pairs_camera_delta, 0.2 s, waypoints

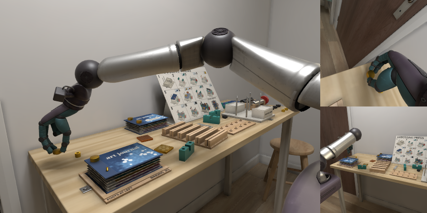R -295 119 587, 3 98 21, -99 0 13, 18, tips 15 31 124, 24 64 126, 6 63 125, -9 40 58, -21 40 53. Base. Camera 298, -3 -98 -21

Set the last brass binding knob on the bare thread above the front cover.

position x=+41 y=-30 z=-31 rotation rx=-0.1 ry=-4.9 rz=-1.1 grip=-15 thumb thumb_x=+1 thumb_y=+8 thumb_z=-2 index index_x=-1 index_y=-5 index_z=-1 middle middle_x=+0 middle_y=-4 middle_z=-1 ring ring_x=-1 ring_y=+1 ring_z=-1 little little_x=+0 little_y=+1 little_z=-2 | base forward=+0 left=+0 turn_left=+0.0
